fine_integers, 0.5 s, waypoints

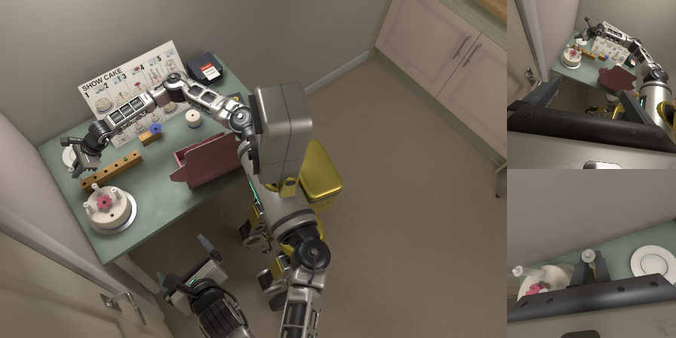R 625 -391 144, 70 10 -70, 15 -99 0, 14. L 347 139 496, 17 -80 -57, -92 -33 19, 110. Base. Camera 293 392 1360, -18 -41 -89, -93 38 2
62464,-39145,14391,-28435,-2116,-11835,1354,34678,13897,49607,19595,-12377,8457,11000,0,0,0

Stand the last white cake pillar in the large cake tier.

60098,-31702,22391,-27162,-5586,-11207,973,34726,13946,49572,19596,-12373,8455,11000,-1,-5,-1
